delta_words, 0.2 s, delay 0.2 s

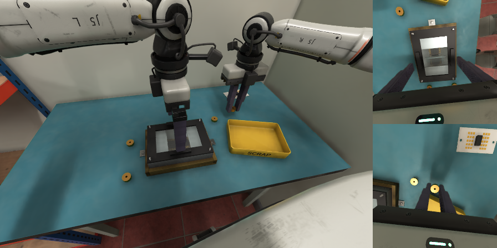R 179 354 416, 0 100 0, 97 0 24, 24. L -31 302 270, 0 100 0, 23 0 -97, 128. Base. Camera 407, 0 73 68, 100 0 0

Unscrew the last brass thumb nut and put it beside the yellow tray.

R right 2 down 39 away 4 cw 2 open 13 L right 4 down 1 cw 3
